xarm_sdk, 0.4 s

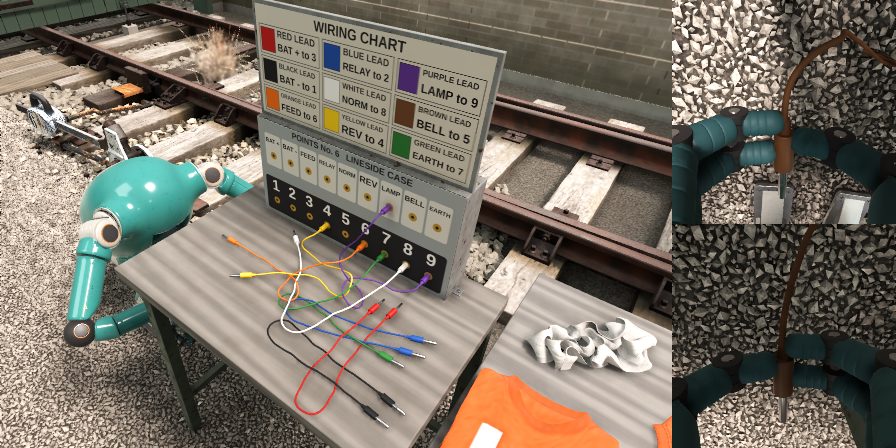R 401 -177 239, 0 0 -100, 97 26 0, 5, tips 0 -12 127, 12 8 130, -12 11 131. L 388 120 224, 0 0 -100, 9 -100 0, 5, tips 0 12 128, 12 -8 129, -12 -11 130. Base. Camera 1529 -747 1705, -47 64 -62, 80 60 1
right.set_servo_cartesian([401.5, -177.1, 239.2, 179.9, 0.2, 105.1])
right.set_gripper_position(31)
right.move_thumb(0.0, -12.2, 127.4)
right.move_index(11.5, 8.2, 130.3)
right.move_middle(-11.5, 10.6, 131.0)
left.set_servo_cartesian([388.4, 119.5, 224.4, -180.0, 0.1, 5.2])
left.set_gripper_position(31)
left.move_thumb(0.0, 12.3, 128.0)
left.move_index(11.5, -7.7, 129.5)
left.move_middle(-11.5, -11.1, 130.3)
base.move(0.0, 0.0, 0.0)

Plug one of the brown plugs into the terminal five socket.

right.set_servo_cartesian([394.2, -173.2, 287.1, 180.3, 0.4, 118.9])
right.set_gripper_position(0)
right.move_thumb(0.0, 9.2, 110.7)
right.move_index(11.5, -11.1, 116.1)
right.move_middle(-11.5, -11.5, 116.2)
left.set_servo_cartesian([388.5, 148.6, 281.7, -179.7, 0.2, 35.2])
left.set_gripper_position(0)
left.move_thumb(0.0, -9.3, 110.6)
left.move_index(11.5, 11.9, 116.1)
left.move_middle(-11.5, 9.8, 117.3)
base.move(0.0, -0.1, 0.0)
